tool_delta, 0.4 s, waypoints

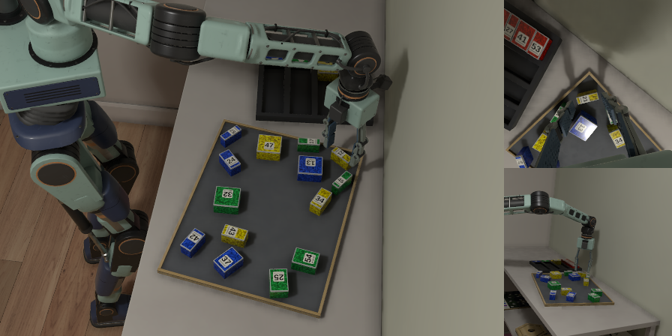R 220 1223 1014, 0 100 0, 71 0 -70, 62. Base. Camera 1288, 1 79 62, 100 -2 0

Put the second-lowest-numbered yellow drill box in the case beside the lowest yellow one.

R500500517499500500492 B500500500
